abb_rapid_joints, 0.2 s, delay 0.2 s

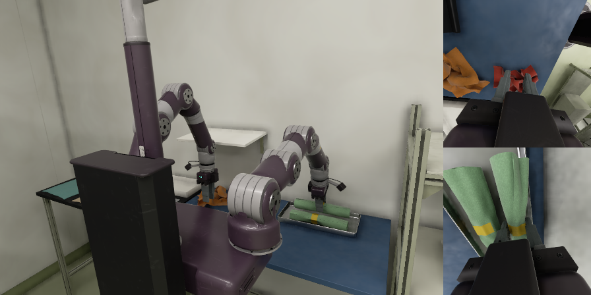R joints 3 81 -17 66 1 34 -94, 668 -213 877, 28 0 -96, 96 0 28, 35. L joints 2 32 18 103 -1 30 -91, 434 203 939, -6 0 -100, -100 -1 5, 29. Torso joints 754. Base. Camera -503 -461 1480, 82 51 -27, 51 -86 -6
T_ROB_R: MoveAbsJ [2.6,81.1,-17.4,66.5,1.4,33.6,-93.5], vmax, fine, tool0;
T_ROB_R: g_MoveTo 35.0;
T_ROB_L: MoveAbsJ [2.0,32.1,17.8,102.7,-0.7,30.4,-90.7], vmax, fine, tool0;
T_ROB_L: g_MoveTo 29.3;
Set_torso [754.0];
Set_base [0.0,0.0,0.0];

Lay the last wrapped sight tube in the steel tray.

T_ROB_R: MoveAbsJ [2.6,82.7,-17.3,64.3,1.4,35.4,-95.3], vmax, fine, tool0;
T_ROB_R: g_MoveTo 30.6;
Set_base [0.0,0.1,0.0];
